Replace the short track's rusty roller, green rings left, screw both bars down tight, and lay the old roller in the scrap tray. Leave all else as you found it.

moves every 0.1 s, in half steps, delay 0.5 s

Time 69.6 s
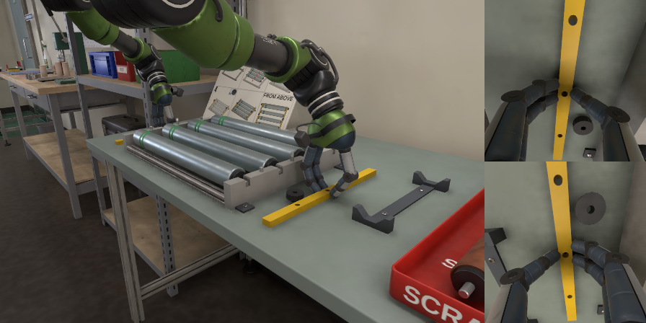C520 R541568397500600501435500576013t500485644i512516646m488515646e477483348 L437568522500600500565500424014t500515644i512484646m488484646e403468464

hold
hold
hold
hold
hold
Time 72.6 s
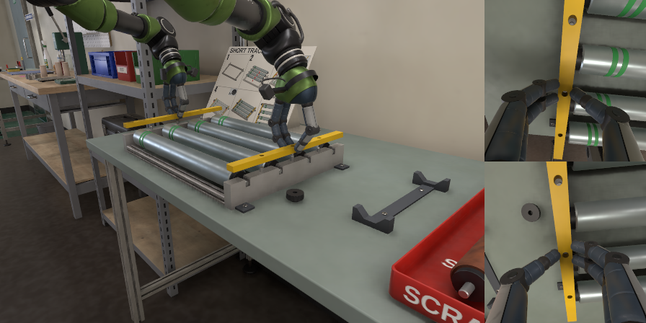C520 R527551414497600502435497576013t500485644i512516646m488515646e475469355 L452551504498600502564503423014t500515644i512484646m488484646e403468443

R500512498 L500512496
R500510498 L500510496
hold
hold
hold
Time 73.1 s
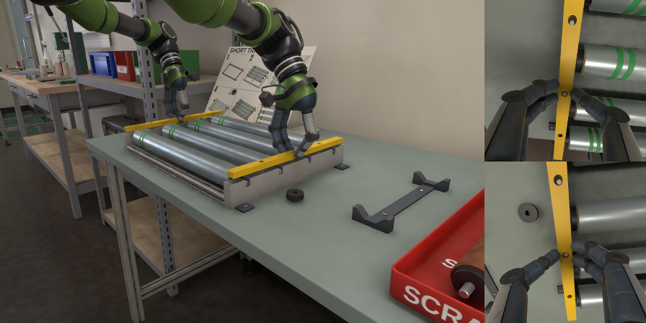C520 R527554414498600502435497576013t500485644i512516646m488515646e475469356 L452554504497600503564504423014t500515644i512484646m488484646e404467444

R500500498502498500500t500511496i500489496m500489496 L498500498500498500500t500489496i500510496m500511496
R500502498500496500500t500504499i500495499m500495499 L500500498500496500500t500495498i500504498m500505498
R500502498500498500500t500499500i500501500m500501500 Lt500501500i500499500m500499500
R500496498t500498500i500502500m500502500 L500496498500500500500t500502500i500498500m500498500
R500474498500494500500t500497500i500503500m500503500 L500474498500498500500t500503500i500497500m500497500
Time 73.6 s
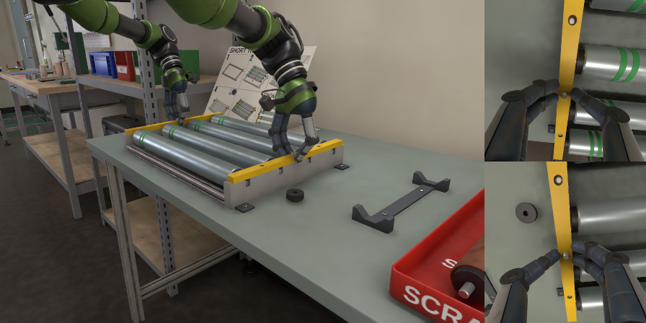C520 R527556414498600502435497576013t500485644i512516646m488515646e476468357 L452556504498600503564504423014t500515644i512484646m488484646e405467445

R499448492500482500500t500501500i500500499m500500499 L496452498500488500500t500500499i500499500m500499500
R495440472500450498500t500498500i500503500m500503500 L474440499500460498500t500503500i500497500m500497500
R490450443500418498500t500488500i500512500m500512500 L444446500500432496500t500505500i500495500m500496500
R486474405500388496500t500487501i500512501m500513501 L405470500500404496500t500513501i500488500m500488500
R486496383500372496500t500489501i500510501 L382494502499390494500t500512501
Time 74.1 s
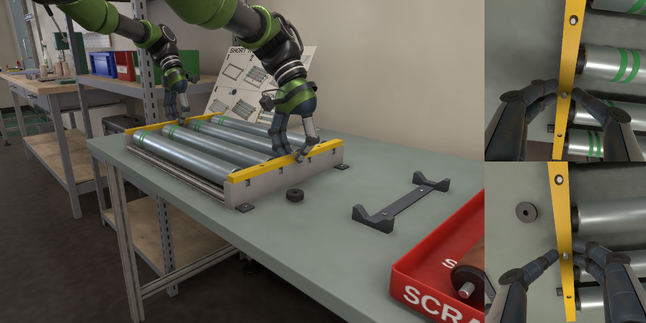C520 R527556414498600502434497575017t500483644i512518646m488517646e476468357 L452556504498600503565504424018t500517645i512482646m488482646e405467445

R489522395499378494500 L396522501499394494500
R492538424499394494500 L428540499500412496500
R498534460499430494500 L464536500500442498500
R500522482500462496500t500499500 L484524502500468500500
hold
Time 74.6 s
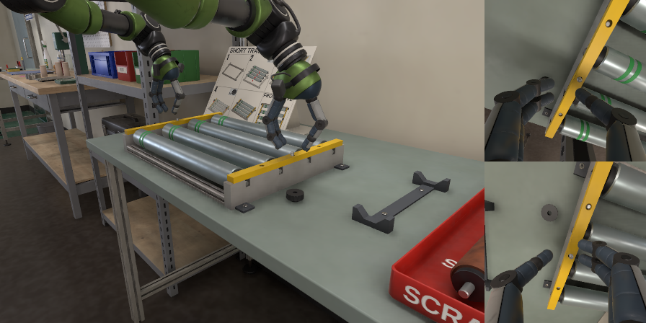C520 R526548406497600502408497539038t500472645i512528646m488528646e468474343 L443547505498600501588502453034t500526645i512475646m488475646e397471436

hold
R498500496
hold
hold
hold
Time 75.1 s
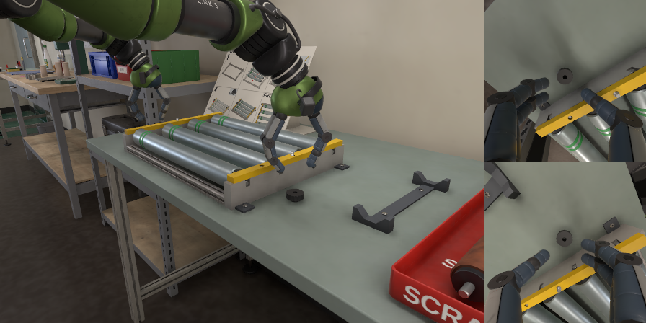C520 R525553394500600500401499483045t500468645i512531647m488530647e457476325 L431553505500600500600500500045t500531645i512469646m488469646e390475425

R500500500 L502500500
hold
L500500500
R498500498
hold
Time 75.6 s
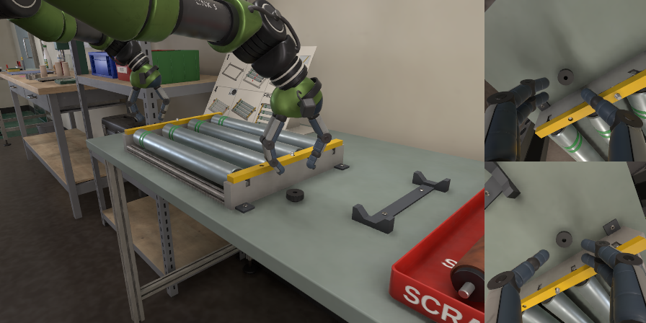C520 R525553394500600500402500483045t500468645i512531647m488530647e456476324 L431553505500600500600500500045t500531645i512469646m488469646e390475424

hold
R500512498 L500510498
R500524498 L500524498
R502542498 L502542498
R502554498 L502554500
R502556496500498500500 L500554498
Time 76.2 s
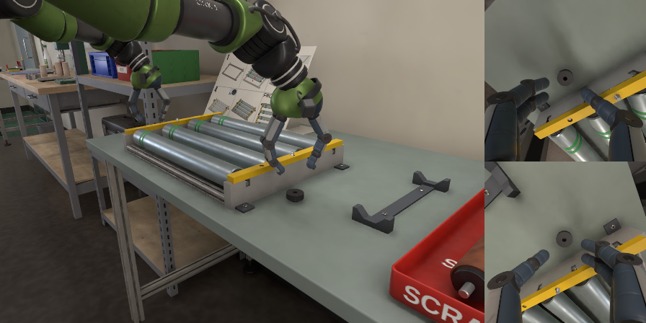C520 R525553394500600500401500483045t500468645i512531647m488530647e457476324 L431553505500600500600500500045t500531645i512469646m488469646e390475425

R502548498 L500548498
R500538498 L500536498
R500530498t500504500i500495500m500496500 L500528498t500496500i500503500m500504500
R500520496t500511500i500489500m500489500 L498520496t500489500i500511500m500511500
R500512498t500509498i500493498m500493498 L498512498t500492498i500506499m500506499
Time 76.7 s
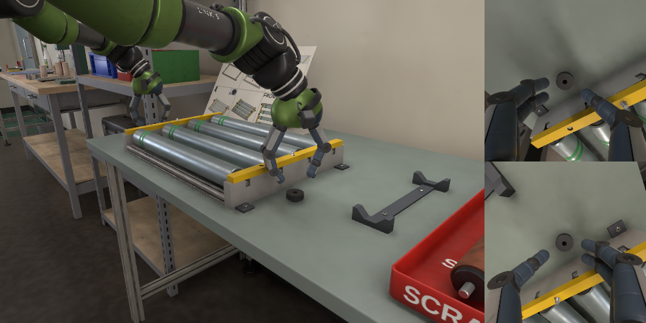C520 R525559394500600500401500483045t500468645i512531647m488530647e458476326 L432559505500600500600500500045t500531645i512469646m488469646e391474427

Rt500502500i500497500m500498500 Lt500498500i500501500m500502500
Rt500502500i500498500m500499500 Lt500497500i500504500m500504500
Rt500515495i500488497m500488497 Lt500488497i500510498m500510498
Rt500528488i500478492m500478492 L500498498t500475489i500520493m500520493
Rt500532483i500473488m500474489 Lt500498500i500501500m500502500
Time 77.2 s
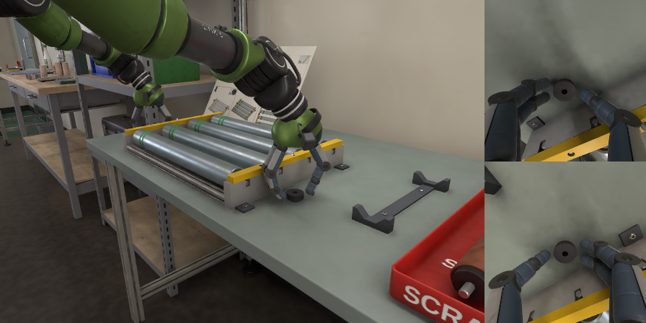C520 R525567394500600500402500482038t500472645i512527647m488527647e460476328 L432567505500600500600500500038t500528645i512472646m488473646e392473430

Rt500529485i500475489m500475490 Lt500487496i500511497m500512497
R498496498t500527486i500474489 L500494498t500476489i500520492m500521492
R498476498t500527487m500474490 L500476498t500471486i500524491m500524490
R498450498m500473489 L500450498500498500500t500473487i500522492m500523491
R500412498500488500500 L500414498500484500500t500476489i500521492m500522491
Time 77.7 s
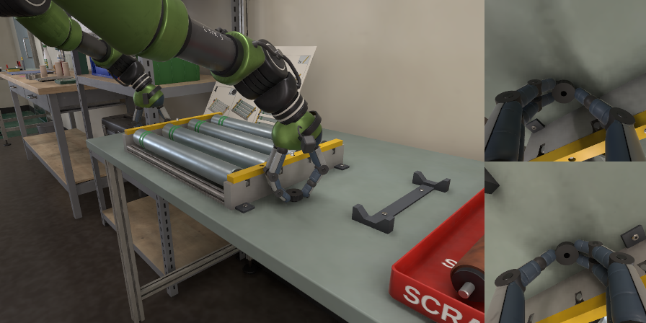C520 R525568394500600500402500482024t500480644i512521646m488522646e460476328 L431568505500600500600500500024t500520644i512479646m488479646e392473431

R500388502500476500500 L504388496500466500500m500522492
R502390524502460500500 L526390495500444500500t500477490i500520493m500521492
R504412554502450500500 L552412493500428500500t500478490
R507446590500442500500 L588446491500418500500
R511476611500442500500 L610474493500416498500i500519493m500520492
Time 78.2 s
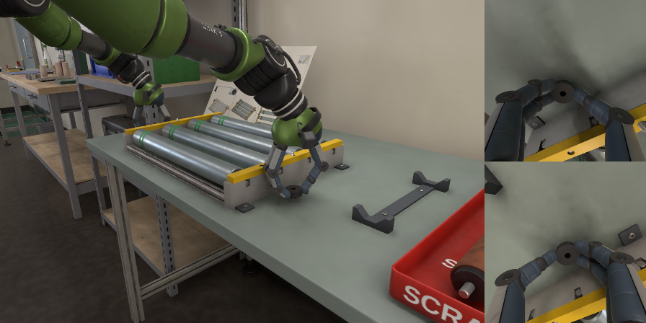C520 R525565394500600500402500482023t500481643i512521646m488521646e459476327 L432565505500600500600500501023t500519644i512479646m488479646e391474429

R510506599500448502500 L600502494500426498500t500479491
R505520572502460502500 L574518496502440498500
R502520536502474500500 L540520494502462498500
hold
hold
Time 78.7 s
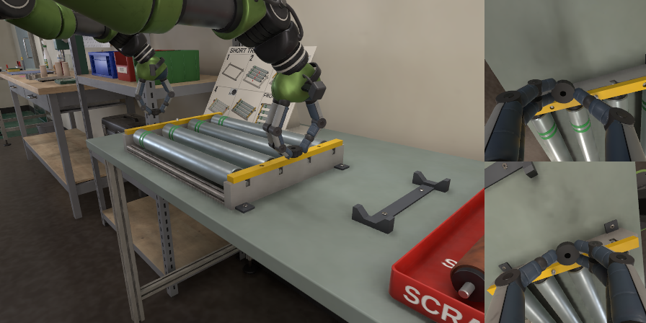C520 R526547401500600500409500458023t500481643i512521646m488521646e458476326 L438547505499600500593501536023t500519644i512479646m488479646e390475420

R498500498
Rt500526488m500474489
hold
hold
hold
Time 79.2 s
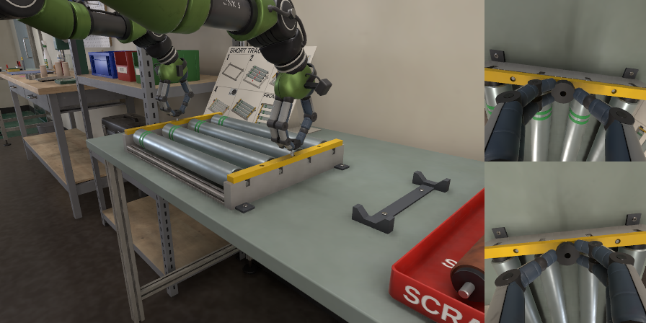C520 R527549415500600500423500436023t500481643i512521646m488521646e464475334 L452549504499600500574501568023t500519644i512479646m488479646e393475421

R500502498 L500500500
R500506500 L500502502500500498500
R502508500 L500506502
R502510500 L500508500
R500510498 L500510500
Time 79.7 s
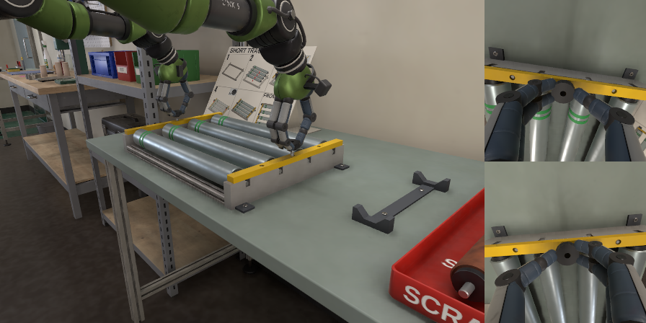C520 R527549415500600500424500435023t500481643i512521646m488521646e464475334 L452549504500600500573500568023t500519644i512479646m488479646e393475421

R500508498 L500508498
R500504500500500500500
hold
Rt500526488i500475490m500476490
hold
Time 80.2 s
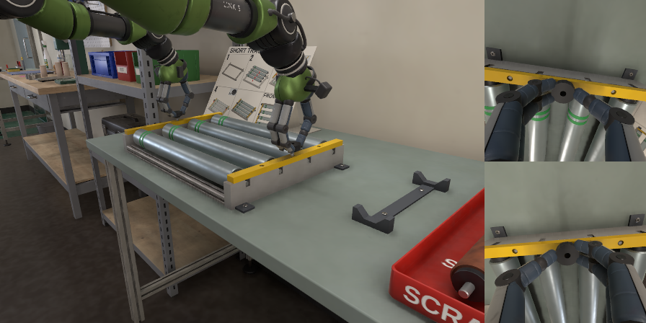C520 R527550415500600500424500435023t500481643i512521646m488521646e464475335 L452550505501600500573500568023t500519644i512479646m488479646e393475421

hold
R500502498500536500500 L500500498500536500500
R502502496500572500500 L500500498500572500500
R502502496500606500500 L500500498500608500500
R501502494500632498500 L500500496500632498500
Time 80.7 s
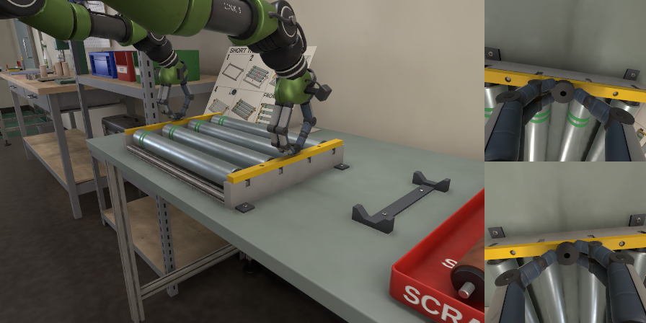C520 R527551415499600500424499435023t500480643i512520646m488521645e465475335 L452551505500600500573500568023t500519644i512479646m488479646e394475422

R499502494500648496500 L500500496500648496500
R499502494500660496500 L500500496500658496500
R499502494498664496500 L500500496500662496500
R497502494498664496500 L500500496498664496500t500477491i500520493m500520493
R497502494496664498500 L498500496498664498500
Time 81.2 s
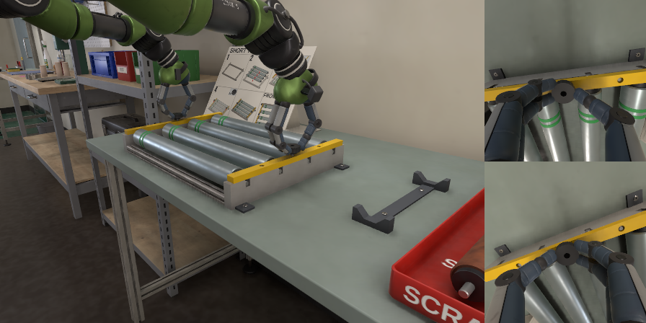C520 R527551415498600500406498467023t500480643i512520646m488521645e466475338 L452551504499600499593501537023t500520644i512479646m488479646e394474424

R497502494496664498500 L498500496496664500500
R496502496496664500500 L498500496496664500500
R496502496496664500500 L498500496496664502500t500477490i500518493m500519493
R496502496496664502500 L496500496496664502500
R496502496496664502500 L496500498496664502500t500478491i500517494m500518494
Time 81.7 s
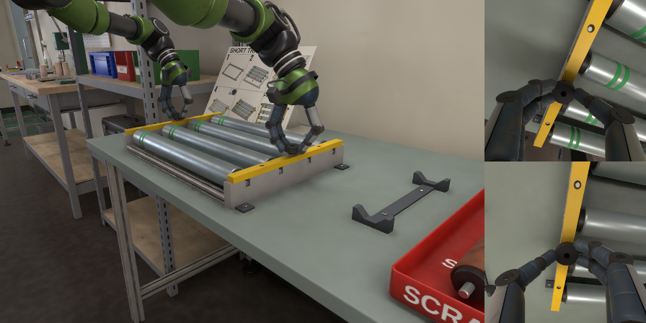C520 R527552414499600503426498567023t500480643i512520646m488521645e472471351 L452551504499600501577501436023t500520644i512480646m488480646e401470439

R496502498496664502500 L496500498498664502500
R496502498498664504500 L496500498498664504500
R496502500500664504500 L496500500500664504500
R496502500500666504500 L496500500500664504500
R498502500500666504500 L498500500502664504500
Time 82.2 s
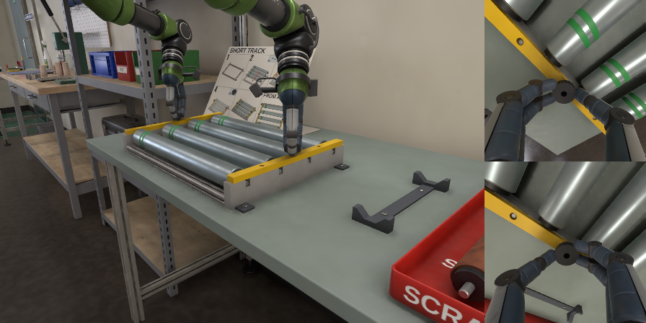C520 R526552414502600502537498593023t500480643i512520646m488520645e485462364 L451551504501600501467501406023t500520644i512480645m488480646e414459454

R498502502500666504500 L498500502502664504500t500479492m500517494
R498502502502664502500 L498500502502664504500i500516494
R500502502502664502500 L498500502502664502500
R500502502502664502500 L500500502504666502500t500480492
R502502500502666502500 L500500502504666500500
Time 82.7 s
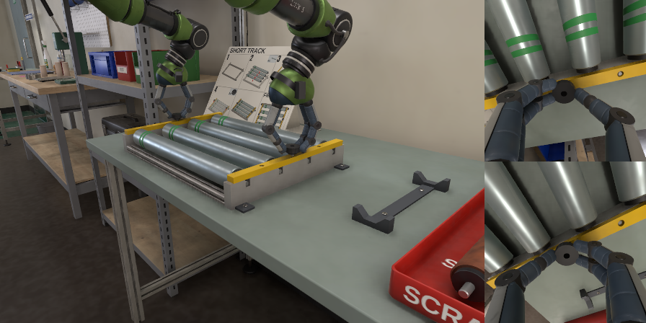C520 R526552414502600500598498519023t500480644i512520646m488520645e488464360 L451551504501600500403501476023t500520644i512480646m488480646e417461448

R502502500504662500500 L500500500504662500500
R502502500504652500500 L500500500506652499500
R502502498506640497500t500523490i500479491m500479492 L502500500506640499500t500482493i500514495m500515495
R502502498506606497500t500510497i500491497m500491497 L500500500506606497500t500492497i500506498m500506498
R500502496506568497500t500499500i500501500m500501500 L500500498506568497500t500501500i500499500m500499500
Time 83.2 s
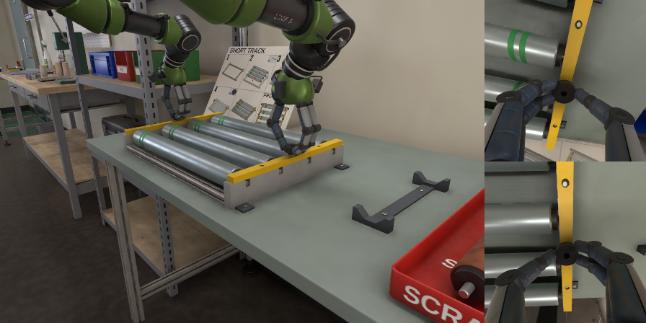C520 R526552415501600498561498421023t500480644i512520646m488520645e478471346 L451551504501600498435502576023t500520644i512480646m488480646e407470432

Rt500498500i500502500m500502500 L500500496504530498500t500502500i500498500m500498500
R498502496502506500500t500497500i500503500m500503500 L500500496502506500500t500503500i500497500m500497500
R498502496500468500500t500497500i500504500m500504500 L498500496500466500500t500503500i500496500m500496500
R498502496498426500500t500495501i500507501m500505501 L498500496500426500500t500506500i500494500m500494500
R498498498500392500500t500494501 L498498498500390500500t500507501i500495501
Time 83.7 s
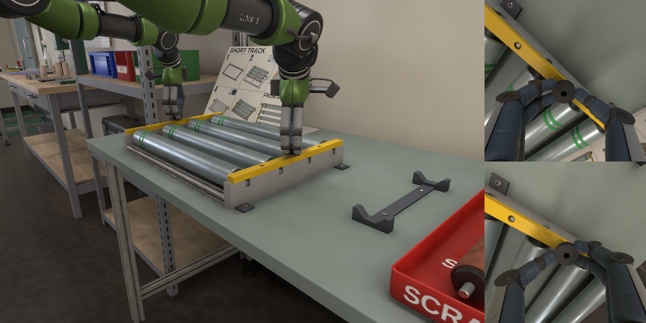C520 R527552415499600499473499404024t500479644i512520646m488521645e467475336 L452551505500600499523501597025t500521644i512479646m488479646e396474422

R500498498502368500500t500495501m500503501 L500496500502368500500t500506501
R500496500502356502500t500498500 L500496502504358502500t500503501
R500496502502350502500t500499500m500502500 L500496502504352502500t500500501
R500496502502350502500 L500496502502350502500t500499500m500499501
R498496500502350504500t500500501m500501500 L498496502500348502500
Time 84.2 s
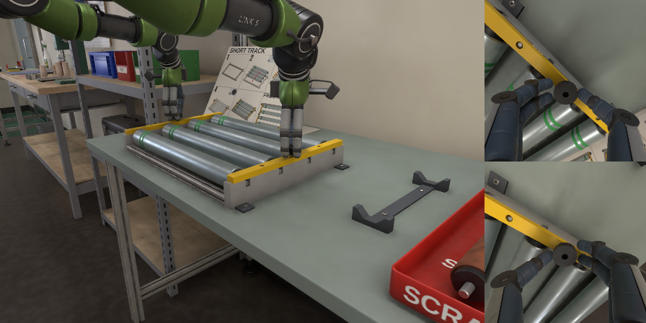C520 R527552414499600498486498401035t500473644i512526646m488526646e467475335 L451552504500600499509501600036t500527645i512474646m488474646e396475422

R496496500500350504500 L498496500500348502500
R496494498498348502500 L496496498498348504500
R496494498498348502500 L496494498498348502500
R498494496498348502500 L498494498496348502500
R498494496496348502500 L498494496496348500500
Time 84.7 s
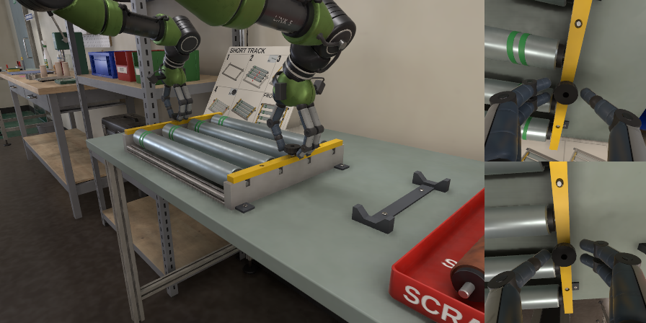C520 R527552414501600499574498433041t500470645i512529647m488529646e478472344 L452552504501600500423501564042t500530646i512471647m488471646e406471431

R498496496496350500500 L498494496496350500500
R498496496496350500500 L496494496496350500500
R496496496496348500500 L498494496496348500500
R498496496498348500500 L498496496498348498500
R498496496498348498500 L500496496498348498500
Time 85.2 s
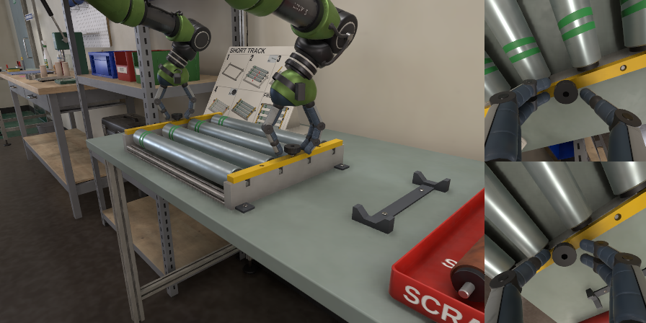C520 R527552414501600501596498529041t500470646i512529647m488529646e488464358 L452552504500600501406501466042t500530646i512471647m488471647e417462446

R500496496498348498500 L500496496498348498500
R500496496498348498500 L499496494498348498500
R500496496498348498500 L499496494500348498500
R500496496500350498500 L499496494500348496500
R501496494500350496500 L502496496500348496500
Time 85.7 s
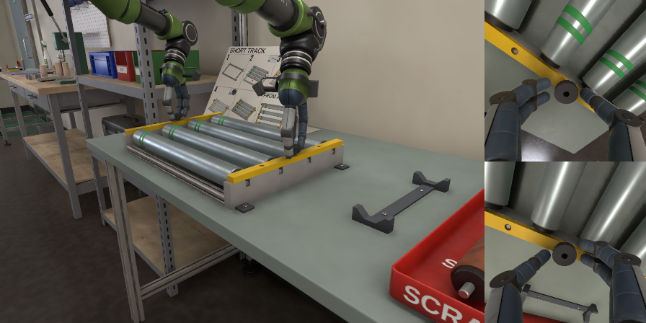C520 R527552415500600502525498597041t500470646i512529647m488529646e486462365 L452552504499600501480501402042t500530646i512471647m488471647e415459454

R502498496500348496500 L502496496502348496500
R500498496502348496500 L502496498502348498500
R500498498502348498500 L502496498502348498500
R500496498502354498500t500506500i500495500m500496500 L502496498504354498500t500495500i500505500m500506500
R502496500504362498500 L502496500504362498500
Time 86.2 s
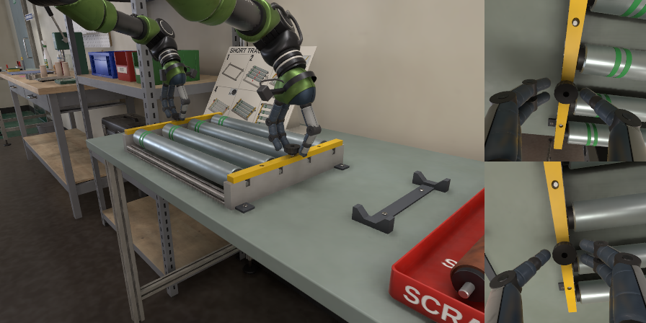C520 R526552415498600501430498571041t500470646i512529647m488529646e475469356 L451552504499600500574501432042t500530646i512471647m488471647e403467444

R504496500504378498500t500506500i500495500m500496500 L502496500506376497500t500495500i500505500m500506500
R504496502506414497500t500501499i500495500m500496500 L504496502506412495500t500499500i500505500m500506500
Rt500500499i500495500m500496500 Lt500496499i500503499m500503499
R500498500504478498500m500496500 L502498500504480498500t500484495i500511497m500512496
Rt500505499i500498499m500498499 L498498500t500473488i500520492m500520492
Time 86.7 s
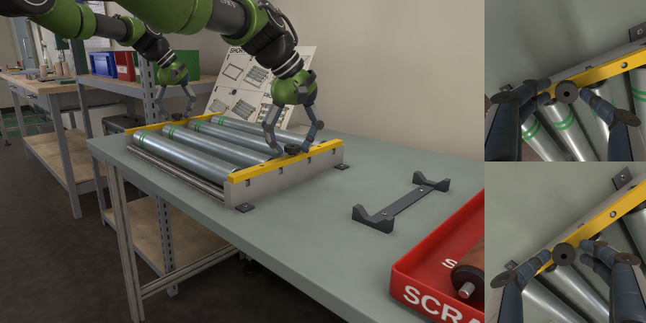C520 R526552414498600498403497478037t500472646i512527647m488527646e467474341 L451552504498600498596502527038t500528646i512473647m488473647e395474428

Rt500516495i500490496m500491497 Lt500470486i500523491m500523491
Rt500527488i500481492m500482493 Lt500473487m500522491
Rt500526488i500480492m500481493 Lt500474488i500521492
Rt500522491i500482494m500483494 Lt500475489m500521492
Rt500523491i500480493m500481494 Lt500476489i500520492
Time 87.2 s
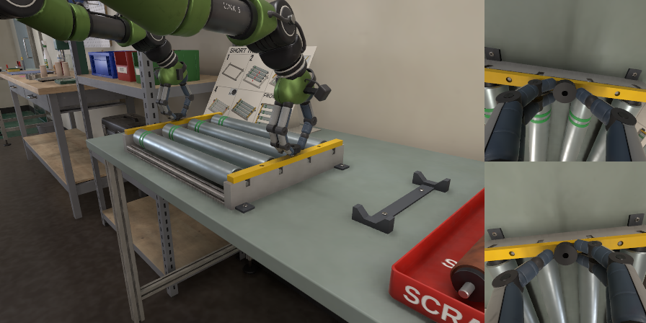C520 R527551414499600500423499436030t500474645i512521647m488522646e464475335 L452551504501600500573500568025t500522645i512479646m488480646e393475421

R498496496500520500500t500525489i500479492m500480493 L498496498500520500500m500520492
R498496496500556500500t500527488i500478491m500479492 L498496498500554500500
R498498498500590500500t500529486i500477490m500478491 L498496498500588500500
R498498498500620500500t500528487i500478491m500479492 L498498498500618498500
R498498498500640498500t500527487i500479491m500480492 L498498498500640498500
R498498498500654496500 L498496498500656496500
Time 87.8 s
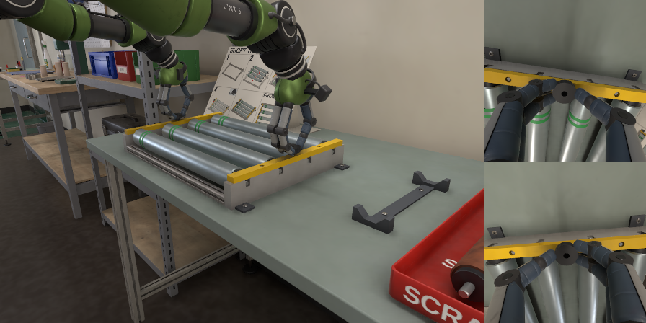C520 R527551415499600500424499435023t500479644i512519646m488520646e464475335 L452552504500600500573500568023t500521644i512480646m488481646e393475421

R498496498498662496500t500526488i500480492m500481492 L498496498500662496500
R498496498498664496500 L498496500498664496500
R498496498498664498500 L498496500498664496500
R498496498498664498500 L498496500496664498500
R500496498496664500500 L500496500496664498500
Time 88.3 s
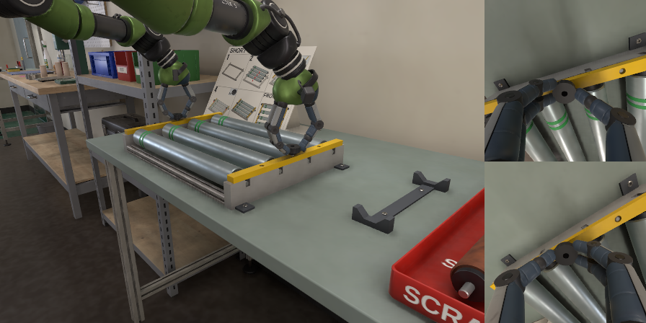C520 R527552414497600500401497487023t500479644i512519646m488520646e466474340 L452552504498600499598502519023t500521644i512480646m488481646e395474427

R500496498496664500500 L500496500496664500500
R500496500496664500500 L500496500496664500500
R500496500496664502500 L500496500496664500500
R500496498498664502500 L500496498498664502500t500474488
R500496498498664502500 L500496498498666502500
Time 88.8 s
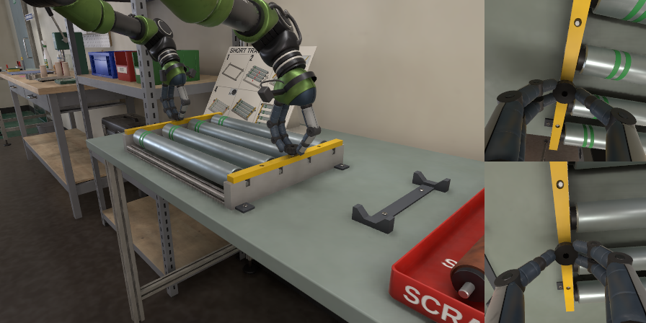C520 R527552414500600503443498582023t500479644i512519646m488520645e475469356 L452552504499600501562501421023t500521644i512481645m488481646e404467444

R500496498498664502500 L500496498498666502500
R500498498500664502500 L500496498498666502500
R500498498500664502500 L500496498500664502500
R500498498502666502500 L500496498502664504500
R500498498502666502500 L500496498502664504500
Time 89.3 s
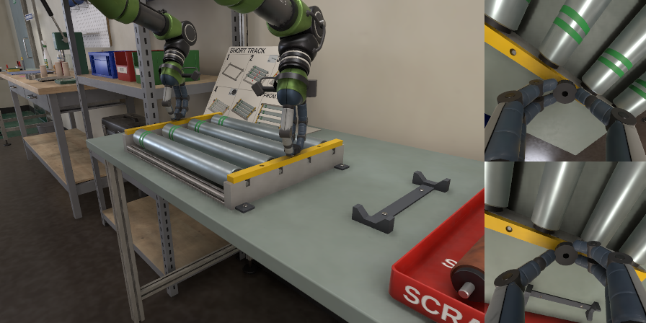C520 R526552414501600501548498588023t500479644i512519646m488520645e487461365 L451552504501600501458501409023t500522644i512481645m488482645e415459454

R500498498502666502500 L500496498502666504500
R500498498502666502500 L500496498502666502500
R500498496504666502500 L498496498502666502500
R500498496504664500500 L498496498504664500500
R500498496504656500500 L498496498504656500500
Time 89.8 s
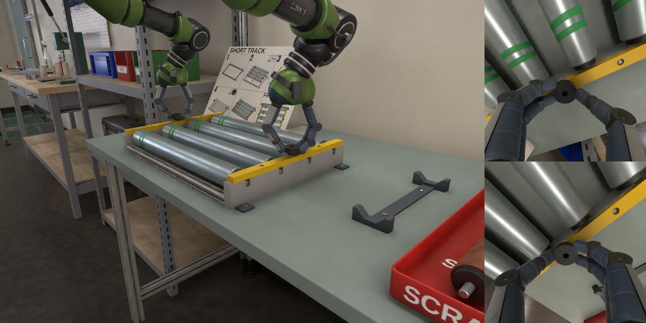C520 R526552415502600499600498497023t500479644i512519646m488520645e487466356 L451552504501600500400501498023t500521644i512481645m488482645e416464444

R500498496504646500500 L498496498504646500500
R500496496506626497500t500517494i500487496m500488496 L498496498506624499500t500484494i500513496m500513496
R500496498506588497500t500503499i500498499m500498499 L498496498506588497500t500497499i500502499m500502499
R500496498504550498500t500499500i500501500m500501500 Lt500501500i500499500m500499500
R500498498502518498500t500498500i500503500m500503500 L500496498504520498500t500502500i500498500m500498500
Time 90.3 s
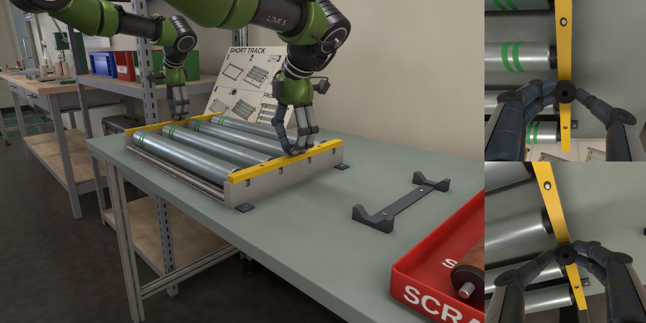C520 R527552415500600497541498409023t500479644i512519646m488519645e474473341 L452552504500600498454502589023t500521644i512481645m488482645e403472428

R500498498500488498500t500498500i500504500m500504500 L500498498502488500500t500503500i500497500m500497500
R498498498500448500500t500496500i500507500m500506500 L498498498500448500500t500505500i500494500m500493500
R498498498500414500500t500494500i500507500 L498498498500414500500t500506501i500494500m500492500
R500498500500382500500t500494501m500505501 L500498498500382500500t500504501m500494500
R500498500502360502500t500498501i500503501 L500498502500360500500
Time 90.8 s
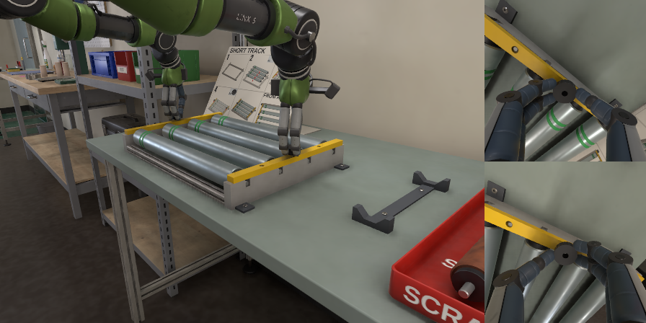C520 R527552414499600499467499406026t500476644i512520646m488520646e466475335 L452552504500600500528500596026t500523644i512479646m488480646e395475421

R500498502502346502500 L500498502502346502500i500498500
R500498502502340504500 L500496502502340502500
R498496502502338504500 L498496502502338504500
R498496500502338504500 L498496500500338504500
R496494498500338504500 L496494498498338504500
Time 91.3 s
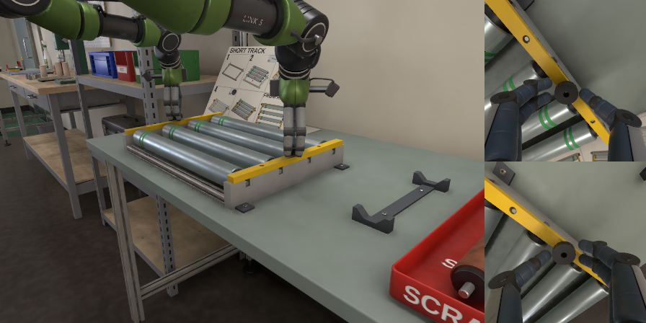C520 R526552414500600498501498400040t500470645i512527646m488527646e469475337 L451552504500600499494501600040t500529645i512473646m488472646e398474423

R496494498498338502500 L496494498498336502500
R496494496498336502500 L496494496498336502500
R496496496496336502500 L496494496496336500500
R496496496496336502500 L496494496496338500500
R498496496496338500500 L496494496496338500500
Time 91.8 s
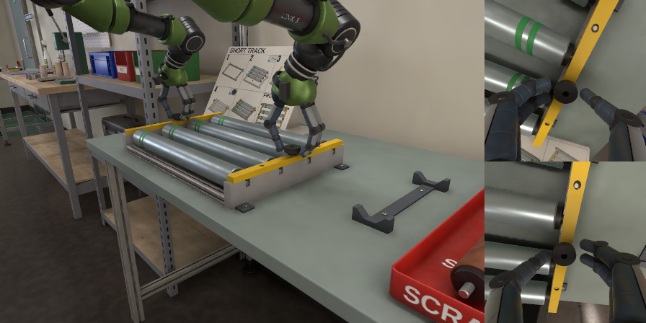C520 R527552414502600499588498453041t500470645i512529647m488529647e482469349 L452552504501600501410501543042t500530645i512471646m488471646e411468436

R498496496496338498500 L497496494496336498500
R497496494496336498500 L497496494496336498500
R497496494496336498500 L499496494496336496500
R499496494498336498500 L499496494498336496500
R499498494498336496500 L501496494498336496500
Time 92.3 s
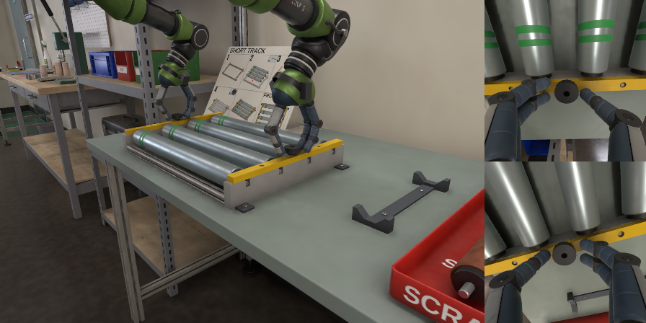C520 R527552415501600502582498558041t500470645i512529647m488529647e489462363 L452552505500600502421501438042t500530645i512471646m488471646e418459451

R502498496500336496500 L501496494500336496500
R502498496500336496500 L502496496500336496500
R504496496500336496500 L502496496500336496500
R502496496500336496500 L502496496502336496500
R502496496502336496500t500502500i500498500m500498500 L502496496502336496500t500499500i500501500m500501500
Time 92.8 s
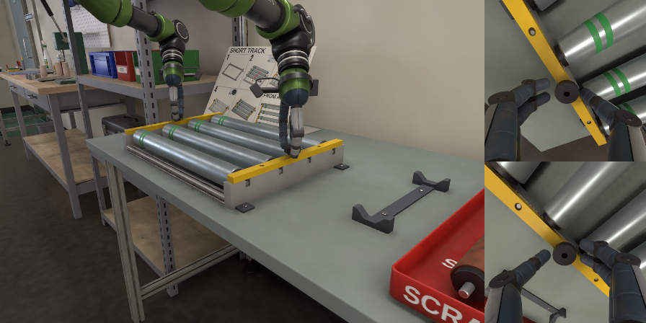C520 R526552415499600502485498599041t500470645i512529647m488529647e481465362 L451552505499600501520501402042t500530645i512471646m488471646e409462451

R502498498504346496500t500505500i500494500m500495500 L504494498504344496500t500496500i500509500m500509500
R504498500506358495500 L504494500506358495500m500506500
R506496501506376495500t500502500i500494500m500495500 L506494501506376495500t500496500i500504500
R504496502506412495500t500499500i500495500m500495500 L506496501506412495500t500501500i500504500m500504500
Rt500504499i500497499m500498499 L504496502t500492498i500504499m500505499
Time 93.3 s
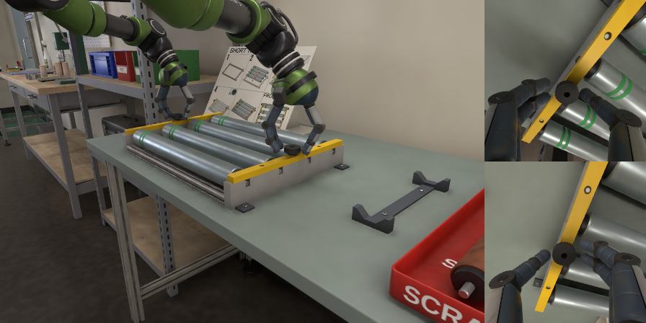C520 R526552414497600500405497531041t500470645i512529647m488529647e470472347 L451552504498600499597502474042t500530645i512471646m488471646e398471435

R502496500t500517495i500489496m500489497 Lt500480493i500514496m500515496
Rt500529488i500480492m500481493 Lt500469486i500523491m500523491
Rt500533483i500474488m500475489 Lt500470484i500525489m500525489
Rt500530485i500476489m500476490 Lt500471485i500526489m500526489
R498496498500506498500t500527487i500476490m500477491 L498496498502506500500t500473488i500524490m500525490
